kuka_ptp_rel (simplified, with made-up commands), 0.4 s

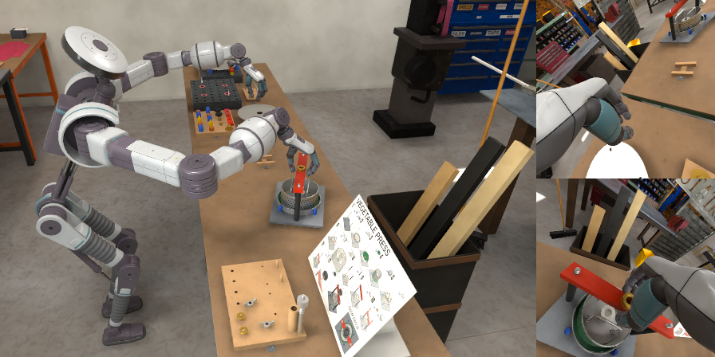R joints 118 53 -86 95 56 -82 69, 849 -340 167, -2 -1 -100, 90 -44 -2, 46, tips 21 25 153, 30 92 154, 6 91 155. L joints 117 54 -81 68 106 -67 -35, 883 415 193, 0 1 -100, -71 71 0, 16, tips 21 -40 153, 30 -76 155, 6 -76 155. Torso joints 434. Base. Camera 208 -1744 1107, 28 79 -54, 95 -32 3

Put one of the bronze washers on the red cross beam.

R: PTP_REL {A1 0.41, A2 -0.05, A3 0.39, A4 -0.17, A5 0.35, A6 -0.52, A7 -0.47}
R: GRIP(44.7)
R: SET_thumb({thumb_x -0.2, thumb_y 1.9, thumb_z 0.0})
R: SET_index({index_x 0.1, index_y -2.4, index_z 0.0})
L: PTP_REL {A1 0.00, A2 0.04, A3 0.01, A4 0.05, A5 0.00, A6 0.01, A7 0.01}
